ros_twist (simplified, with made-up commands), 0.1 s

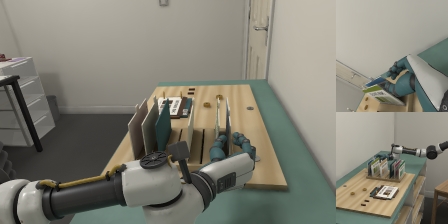R 739 -351 115, 51 86 0, 86 -51 0, 13, tips 15 33 125, 24 60 126, 6 61 126, -10 40 66, -21 39 60. Base. Camera 478 -728 404, 29 86 -43, 93 -35 -9

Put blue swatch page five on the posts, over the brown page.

twist: {linear: {x: 0.035, y: 0.050, z: 0.001}, angular: {x: 0.00, y: 0.00, z: 0.00}}
gripper: {position: 0.012}
thumb: {thumb_x: 0.000, thumb_y: 0.000, thumb_z: 0.000}
index: {index_x: 0.000, index_y: 0.000, index_z: 0.000}
middle: {middle_x: 0.000, middle_y: 0.000, middle_z: 0.000}
ring: {ring_x: 0.000, ring_y: 0.000, ring_z: 0.000}
little: {little_x: 0.000, little_y: 0.000, little_z: 0.000}
cmd_vel: {linear: {x: 0.000, y: 0.000}, angular: {z: 0.00}}
